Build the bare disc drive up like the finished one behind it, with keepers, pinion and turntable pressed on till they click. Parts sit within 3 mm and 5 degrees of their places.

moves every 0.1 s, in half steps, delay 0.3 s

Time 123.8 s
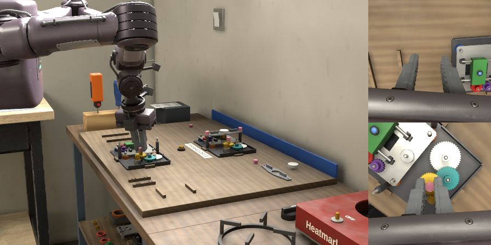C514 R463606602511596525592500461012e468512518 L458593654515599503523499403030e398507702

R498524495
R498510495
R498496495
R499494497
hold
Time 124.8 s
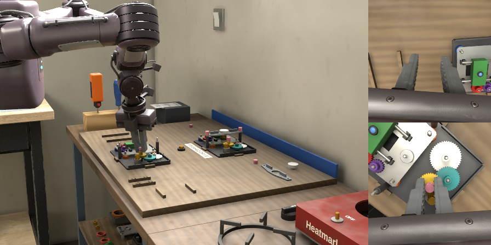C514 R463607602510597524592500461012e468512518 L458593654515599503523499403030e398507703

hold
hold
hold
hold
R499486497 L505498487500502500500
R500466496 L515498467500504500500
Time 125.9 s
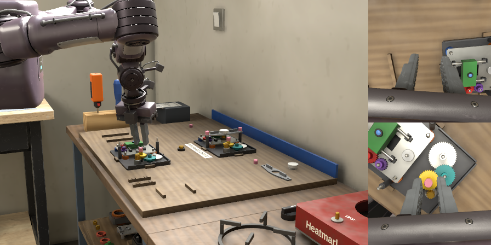C514 R464600601511597523591500460020e467508515 L462593648516599502519499402030e405506699

R562496393501538498500 L556496386499530491500
R560496392501540498500 L555496388499530491500
R560496392501544498500 L555496388499530491500e553498415
R562496391501546498500 L555496388497532490500e546498413
R562496391501548498500 L557496389497530490500
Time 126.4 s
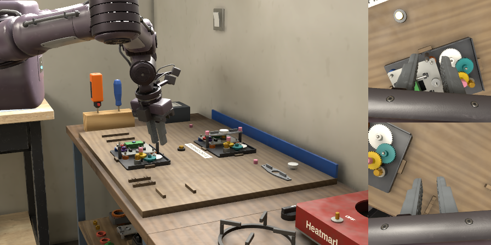C514 R481593571519596521574500433020e455506484 L480592613523597498491500400030e431503674

R562496391501548498500 L554496390497528492500
R562496391500548496500e465508463 L554496392497526492500
R560496392500548496500e470504472 L549496403497520492500
R560494392500546496500e476508478 L541496419498516495500
R560496392499544497500e482504485 L527496444497510497500
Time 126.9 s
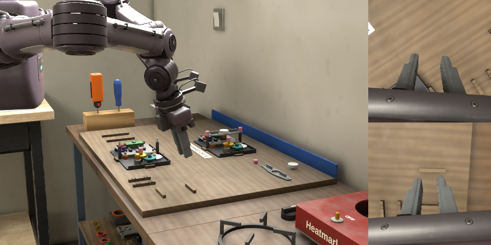C514 R499593540528595512537501407020e443510468 L496592581528595489463500407030e442504648

R560496392499542497500 L517496466
R559494394499538497500 L508498486499502497500
R557494395499536497500 L501498496
R552494406499530497500 L499498502500500500500
R542494422499520497500 L497498503
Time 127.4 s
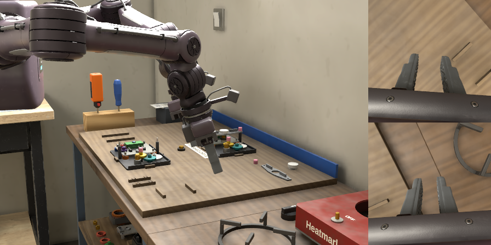C514 R517592509533595499495500400020e438511464 L505591563530594484454500411030e443506634

R530496443499512497500
R518496464499508497500
R508496484498504499500
hold
R497498501
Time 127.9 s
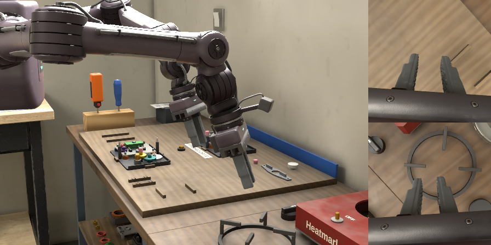C514 R528592487533594492474501403020e438512464 L505591563530594484453500412030e443506634

hold
hold
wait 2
R496496505 L496498505
R495496507 L495498507
hold
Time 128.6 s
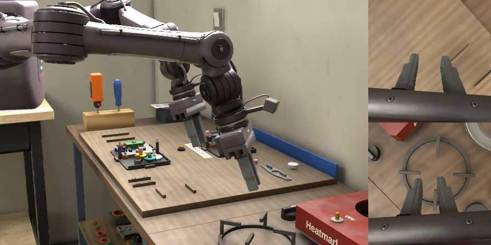C514 R530591485533594491472500404020e439512465 L505591563530594484453500412030e443506634

hold
L497500501
hold
B500500507
B500500519
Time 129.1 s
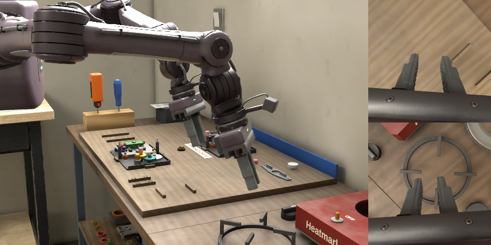C514 R530591486533594491472500404020e439512465 L505591564530594484453500412030e443506635

B500500533
L498498506 B500500546
B500500557
B500500564
B500500569
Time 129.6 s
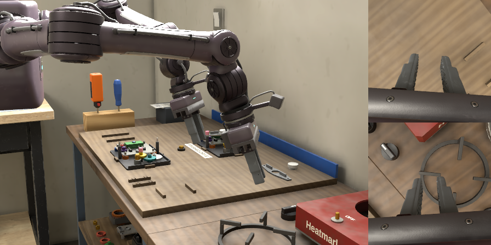C514 R537591501533594494482500402020e449512473 L505591577531594487462500408030e437506642

B500500571
B500500569
B500500564
B500500557
B500500547
